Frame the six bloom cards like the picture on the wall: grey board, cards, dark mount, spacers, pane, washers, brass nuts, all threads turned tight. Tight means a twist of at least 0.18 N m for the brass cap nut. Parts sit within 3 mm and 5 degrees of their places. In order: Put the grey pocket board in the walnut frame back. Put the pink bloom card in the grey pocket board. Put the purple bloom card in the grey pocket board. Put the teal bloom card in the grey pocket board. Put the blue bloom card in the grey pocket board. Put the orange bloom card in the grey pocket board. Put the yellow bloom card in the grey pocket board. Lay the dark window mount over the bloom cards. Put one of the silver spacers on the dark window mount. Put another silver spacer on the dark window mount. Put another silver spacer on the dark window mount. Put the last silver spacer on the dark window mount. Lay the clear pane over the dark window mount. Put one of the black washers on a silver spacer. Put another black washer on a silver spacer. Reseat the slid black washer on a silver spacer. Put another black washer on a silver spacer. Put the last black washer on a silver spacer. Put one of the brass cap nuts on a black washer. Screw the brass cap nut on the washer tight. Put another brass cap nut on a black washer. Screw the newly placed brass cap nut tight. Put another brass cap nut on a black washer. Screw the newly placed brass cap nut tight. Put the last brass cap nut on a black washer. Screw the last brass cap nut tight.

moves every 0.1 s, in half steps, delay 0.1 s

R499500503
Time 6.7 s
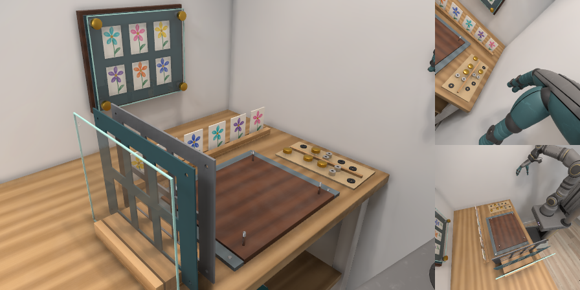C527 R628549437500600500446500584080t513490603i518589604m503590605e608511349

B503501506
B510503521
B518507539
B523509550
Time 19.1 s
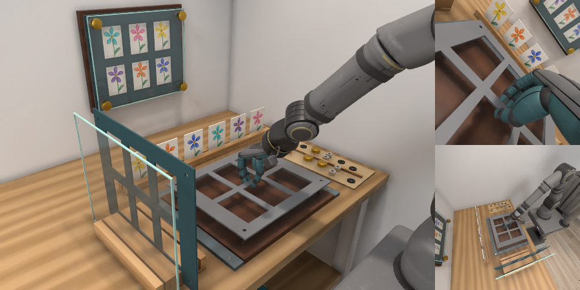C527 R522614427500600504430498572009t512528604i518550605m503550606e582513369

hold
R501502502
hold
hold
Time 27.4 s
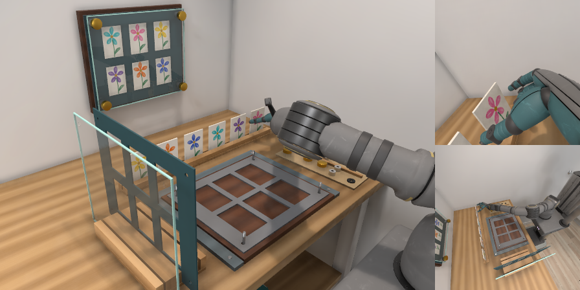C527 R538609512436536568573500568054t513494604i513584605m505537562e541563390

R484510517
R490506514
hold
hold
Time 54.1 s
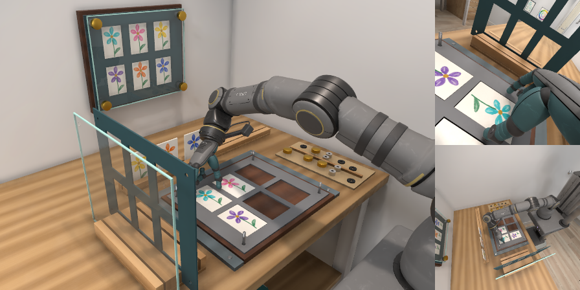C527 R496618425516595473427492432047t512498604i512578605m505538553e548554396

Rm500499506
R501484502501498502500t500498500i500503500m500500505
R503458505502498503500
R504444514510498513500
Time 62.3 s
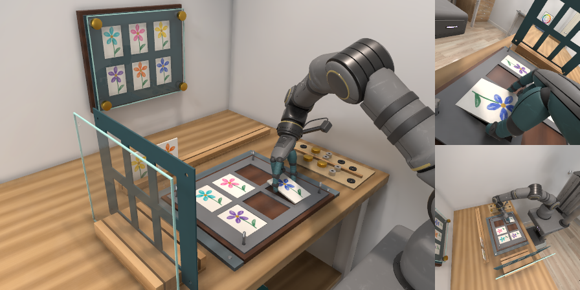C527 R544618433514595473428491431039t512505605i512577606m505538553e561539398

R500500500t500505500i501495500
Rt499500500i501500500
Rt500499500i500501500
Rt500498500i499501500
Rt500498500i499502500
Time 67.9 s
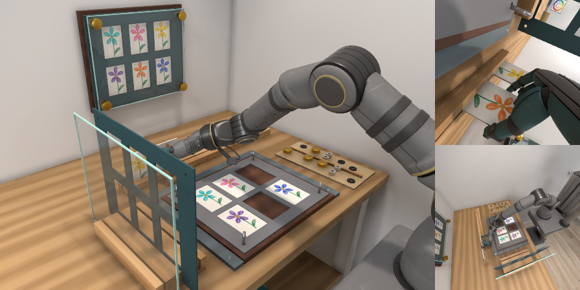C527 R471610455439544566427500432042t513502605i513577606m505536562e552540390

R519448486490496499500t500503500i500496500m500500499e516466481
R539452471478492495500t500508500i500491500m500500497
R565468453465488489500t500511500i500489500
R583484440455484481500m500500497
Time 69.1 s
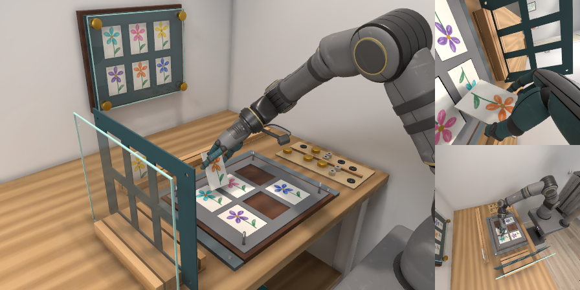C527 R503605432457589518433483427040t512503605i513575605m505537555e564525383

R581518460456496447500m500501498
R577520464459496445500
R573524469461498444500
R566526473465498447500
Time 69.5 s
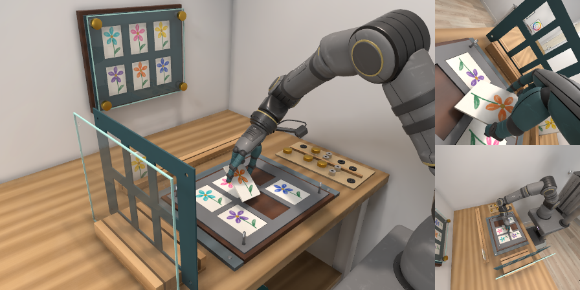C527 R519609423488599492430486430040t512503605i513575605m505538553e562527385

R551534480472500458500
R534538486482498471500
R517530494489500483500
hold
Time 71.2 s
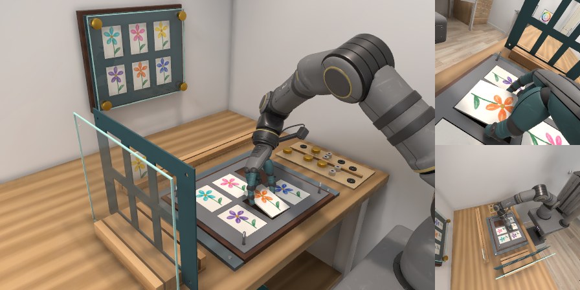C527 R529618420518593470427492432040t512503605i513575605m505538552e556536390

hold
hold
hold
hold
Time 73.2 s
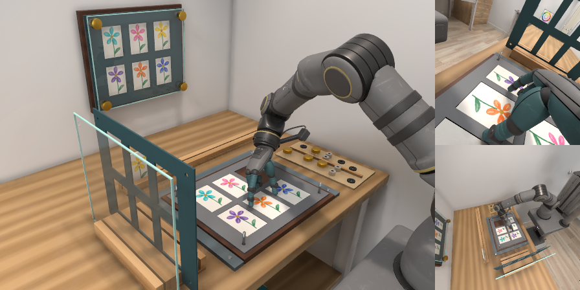C527 R529619419518593470427492432049t513497604i512582605m505536559e556536390

R496458500502498503500
R485450502506498513500
R469462503512498528500
R451484504519498542500m500500501
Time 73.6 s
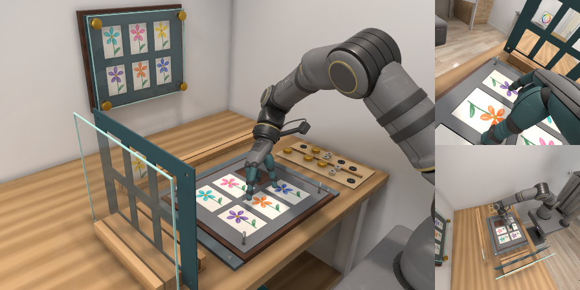C527 R527613419513595473428490431053t512494604i512584605m505536562e558533388

R439500505524496551500
R431506507528498553500
R427508507529498555500
R423506508531500554500
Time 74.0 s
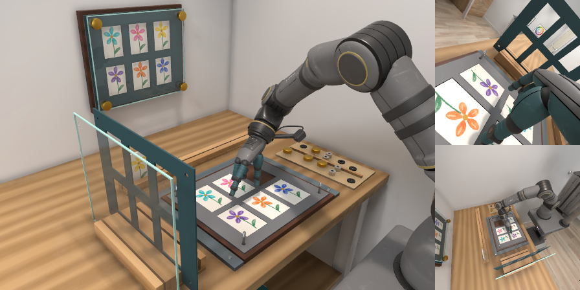C527 R515613421485598486434480428053t512494604i512584605m505536562e560530387

R419506510531500554500
R415504510533502553500e493502497
R411502512534504552500
R407500513536506551500
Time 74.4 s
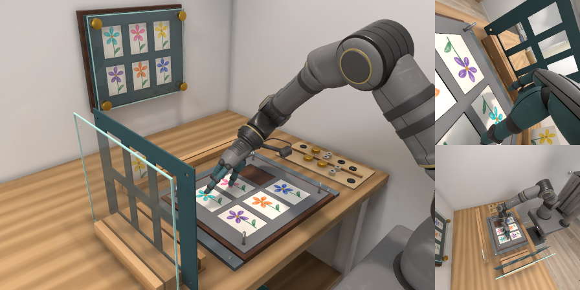C527 R500614423457590503441474424053t512494604i512584605m505536562e560530387

R405496514538510550500
R405492517540514546500
R403486518542518542500
R401480519545520535500
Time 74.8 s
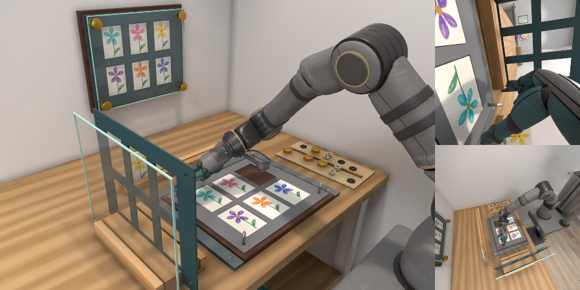C527 R484612426436573524443475422053t512494604i512584605m505536562e558531386

R404476519548524529500
R409472521550528521500
R417470518551530511500
R428476521545528505500
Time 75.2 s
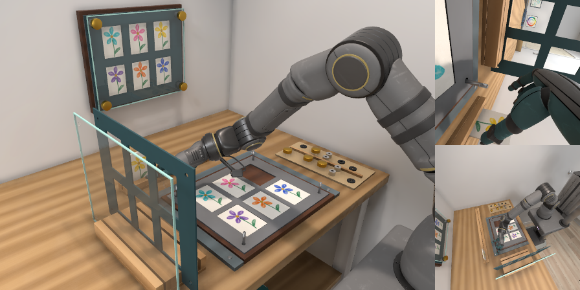C527 R469608430433553551434488426053t512494604i512584605m505536562e555532382

R437488527535520500500
R447502533522514498500
R461510531
R475510525
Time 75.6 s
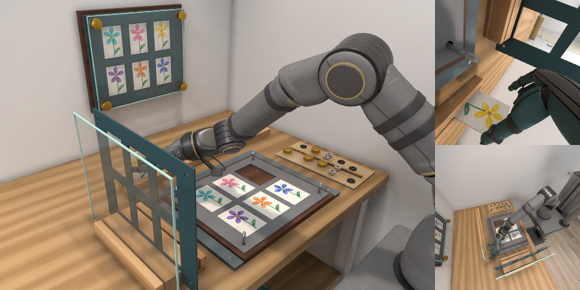C527 R460607434438545564428499431053t512494604i512584605m505536562e552534380

hold
hold
hold
hold
hold
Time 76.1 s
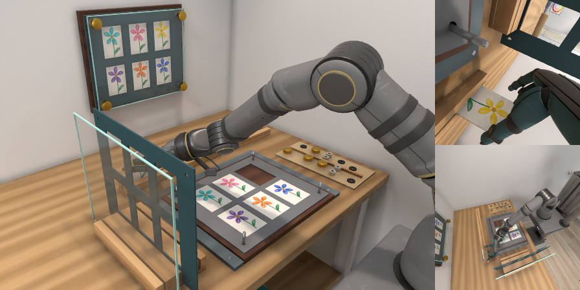C527 R458608436439544566427500432053t512494604i512584605m505536562e550537382

hold
R495504508
R490510514
R484514519
R484514519
R490510514
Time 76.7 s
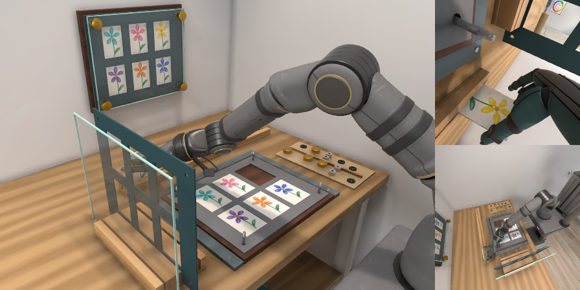C527 R456609438439544566427500432053t512494604i512584605m505536562e548540383

R495504508
hold
hold
hold
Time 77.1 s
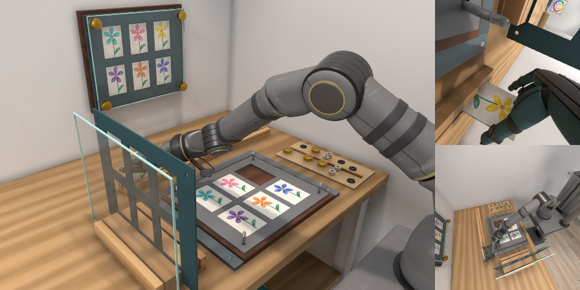C527 R455610440439544566427500432052t513495605i512583605m505536562e548541384

hold
Rt500503500i500496500
Rt500505500i500494500
Rt500505500i500495500
Rt500505500i500495500
Rt500505500i500495500
R501496502t500505500i500495500
R501476502t501500500i500499500
R503456501t500504500i500495500m500500499
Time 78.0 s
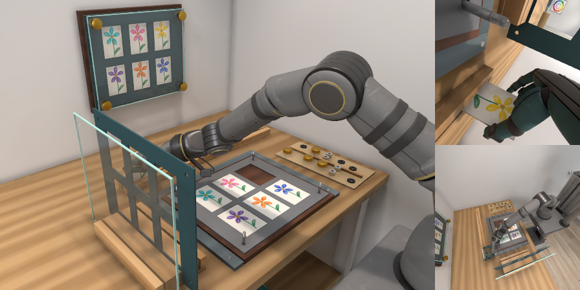C527 R455610440439544565427500432041t513502604i512575605m505536562e548541384

R522448501492500498500t500508501i501491501m500500498
R543456502482498494500t500512500i501488500m500500497
R569472505473498491500m500500497
R590486508466496486500t500512500m500500497
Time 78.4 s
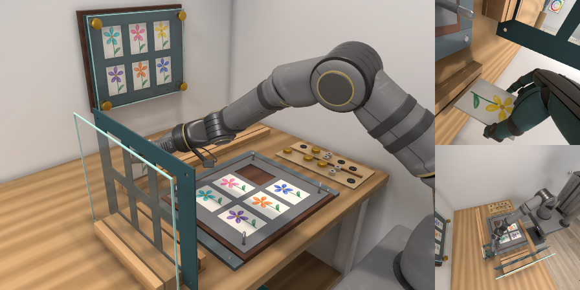C527 R459603440439548563427498431040t513502605i513574605m505536560e553535383

R599496512463492483500m500500497e535472507
R602500517461490479500
R602504521459488476500m500500497
R603506526458486470500
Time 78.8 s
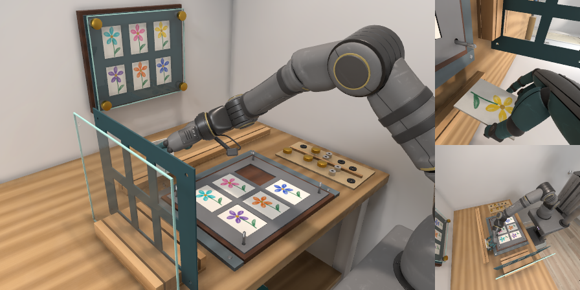C527 R474602441442565549430491429040t513502604i513574605m505536557e558531385

R608508530457486465500
R608512534456484459500m500500498
R607512537457486456500
R603516537456486452500
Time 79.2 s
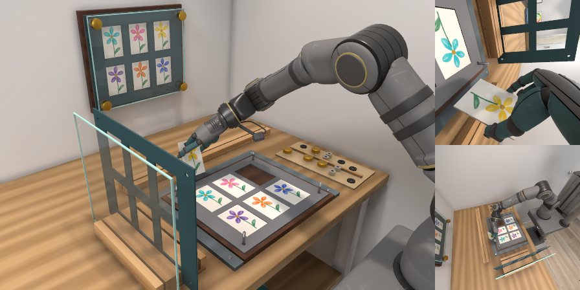C527 R491604445453584527433487427040t512502604i513574605m505536554e560534391

R599516535458488451500m500501499
R593518532459492448500
R588518528460496447500
R583520524460500447500
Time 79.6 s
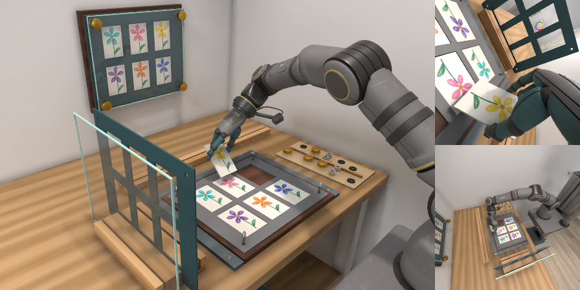C527 R507607450477597504434488426040t512502604i513574605m505537553e559544401

R580520519460504450500
R574524513461506451500
R557532509470508462500
R538538505480506475500
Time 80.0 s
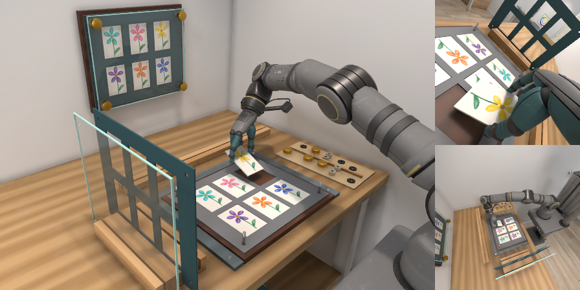C527 R521611452505598482430491429040t512502604i513574605m505537553e562558410

R520530502489504486500
hold
hold
hold
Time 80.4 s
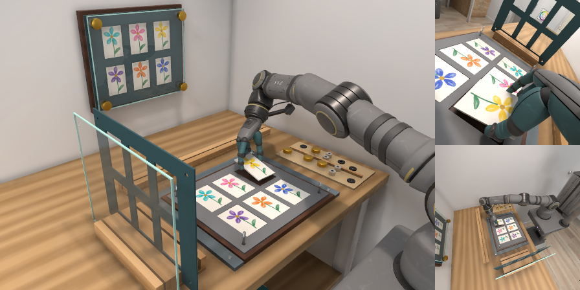C527 R525615452513596475428492431040t512502604i513574605m505537553e563563412

hold
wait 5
R498506501497500499500t502512500
R498512501493500497500
R500514500
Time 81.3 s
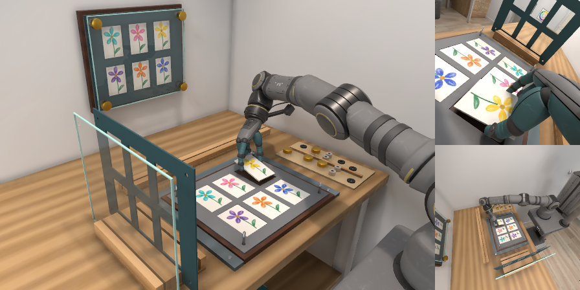C527 R524616452514596474428492431040t513503605i513574605m505537553e563565413

R503512501
R506508499
R506504499
R506502499
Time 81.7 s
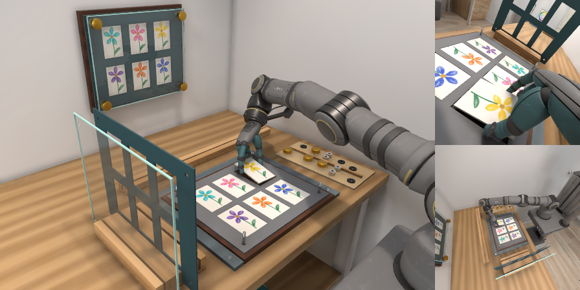C527 R525618452515595472428491432040t514503605i513574605m505537553e564567414

R503502498t499511500
hold
hold
hold
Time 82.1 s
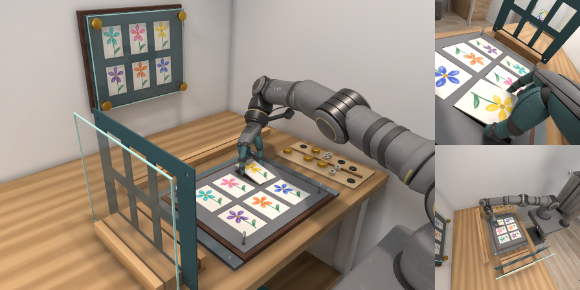C527 R525618452515595472428491432040t513503604i513574605m505537553e563566413

R501500502
hold
hold
hold
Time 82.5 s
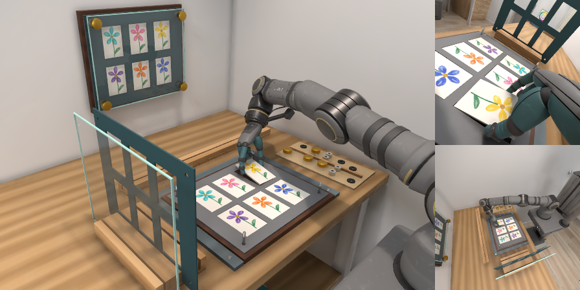C527 R525618452515595473428491432040t513503604i513574605m505537553e564566413

Rt500506500i500494500
Rt501500500i500499500
Rt500499500i500501500
R500500500498500501500t500499500i500502500
Rt500498500i500502500
Rt500497500i500503500
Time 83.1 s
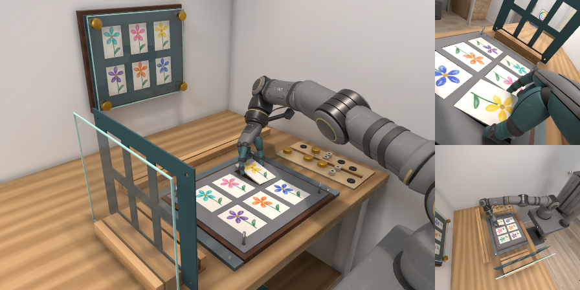C527 R525619452515595472428491432044t513501604i513576605m505537553e564567414

R502498499t500496500i500506500m500499503
Rt499496500i500505500m500500505
Rt500497500m500500506
Rt500499500m500500505
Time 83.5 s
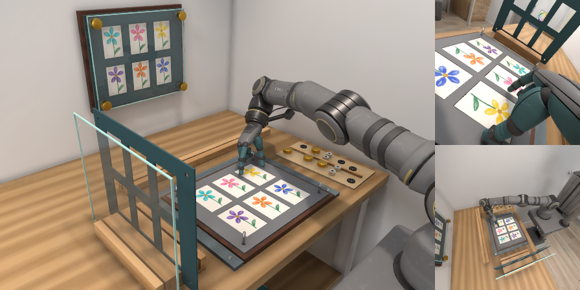C527 R525618452514595472428491432051t513496604i512582605m505537556e564566414

R500484500i500501500m500500504
R500456500m500500503
R500444500
R502456499
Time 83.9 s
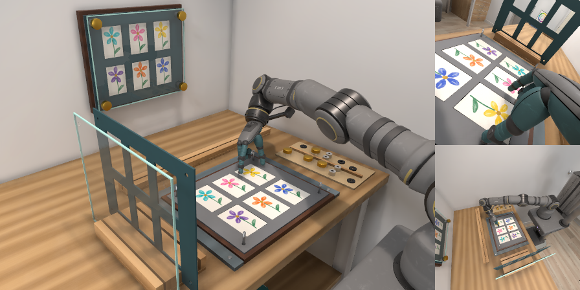C527 R525616452514595472428491432052t513496604i512583605m505537561e564565413

Rm500500501
hold
hold
hold
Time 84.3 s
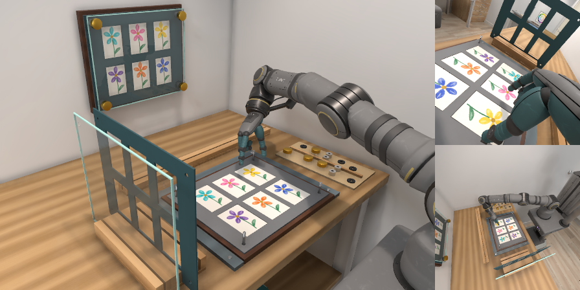C527 R525611452514595472428491432052t513496604i512584605m505537562e564563413

hold
Rt500499500i501501500m500500503
Rt500497500i503503500m499502517
Rt500495499i504504499m498519535
Rt500495499i504504499m498546538
Rm499545524
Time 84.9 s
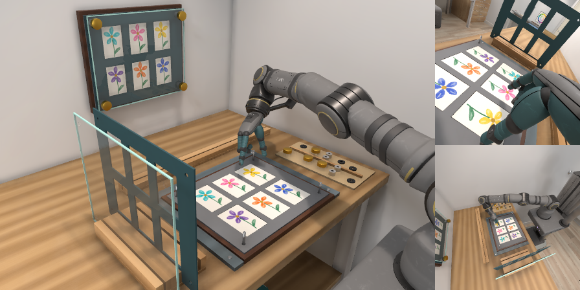C527 R525611452514595472428491432061t513492604i516587605m504545590e564563413

Rm500535507
Rm500517500
hold
R497498502501502502500t500502501i500499500m500496500
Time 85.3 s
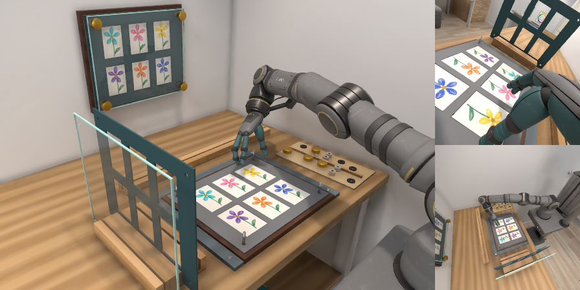C527 R525611452514595472428491432080t513490603i517586605m503588605e564563413

R472498508503516512500t500508501i500493500m500488500
R445496513505530527500t500511501i501490500m500488500
R423492519504542537500t500512501m500488500
R415486522505548542500i500492499m500488500
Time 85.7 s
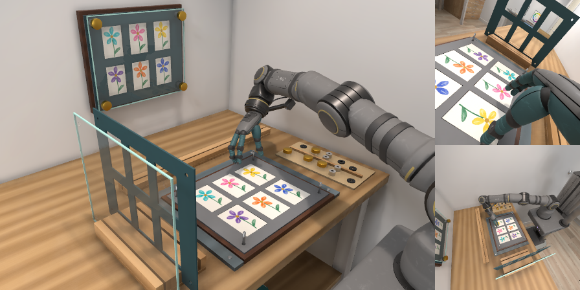C527 R520611453504596472422485439068t512497604i518577606m503578605e564560412

R415476526505550542500t500506499i500489500m500488500
R416468528505552542500t500503498i500489500m500495500
R421460532504552540500t500507499i500495500m500495500
R426452536501554539500t500510500i500497500
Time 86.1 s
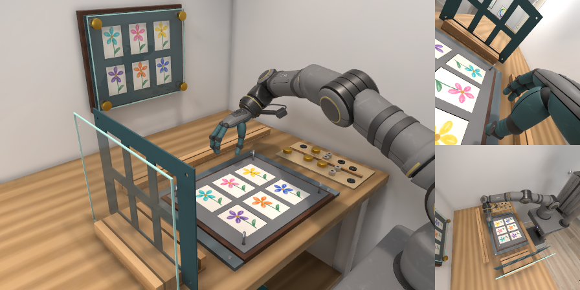C527 R505607457474594477414467461047t513506605i518566605m503566605e563553409

R434446541497556537500i500494499m500495499
R442442543494556536500t500501500i500499500m500499500
R450440545490556534500t500501500i500499500
R457440548488556533500t500501499i500502500
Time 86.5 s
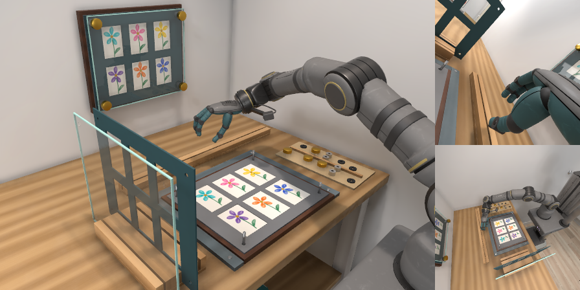C527 R493598464450586488415449489037t513513605i518562605m503563605e564546406

R465442550484556531500t500502500i500501500
R475444551482556528500
R484448550478556525500
R489454547474554526500
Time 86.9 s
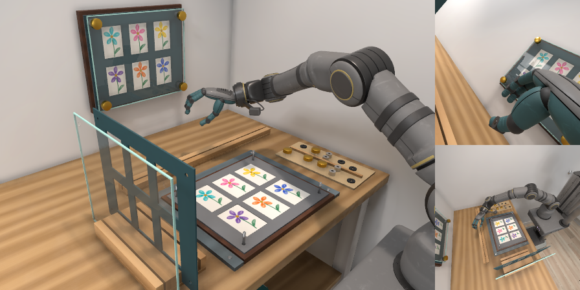C527 R487590471436576497424437516036t513515604i518563605m503563605e565543404

R494462544470554523500
R498470539467552523500
R504478533464552518500
R507488526460550515500
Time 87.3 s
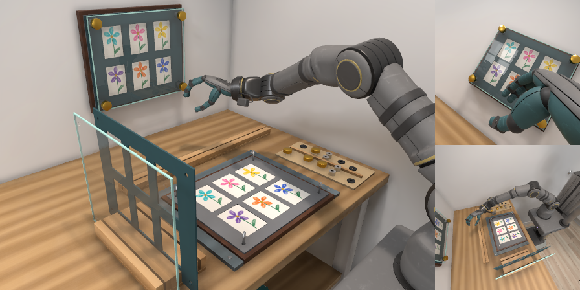C527 R485582480426567507445433550036t513515605i518563605m503563605e566537400

R507496519457546515500
R507504512453544512500
R506512501451542512500
R505518492449540508500
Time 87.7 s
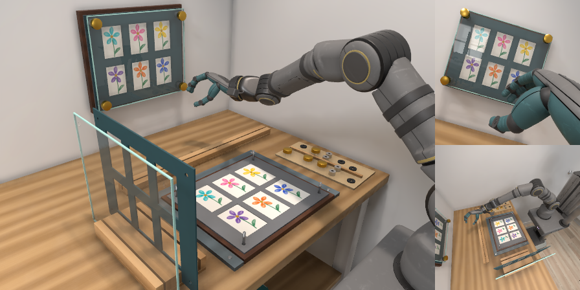C527 R486581483423563511464444574036t513515605i518563605m503563605e566534398

R502524480448536506500
R499528472445534506500
R497532462443532502500
R493534455443528502500
